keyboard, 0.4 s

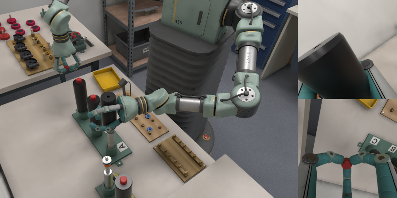R -298 692 872, 1 100 0, 50 0 -87, 13, tips 0 -15 131, 11 6 130, -13 7 131. L -140 623 558, -94 -1 -35, -35 1 94, 29, tips 0 -13 124, 19 -14 147, -28 -14 147. Base. Camera 871, 5 69 72, 100 -7 0

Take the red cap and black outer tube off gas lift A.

R> f94 x13 L> z7
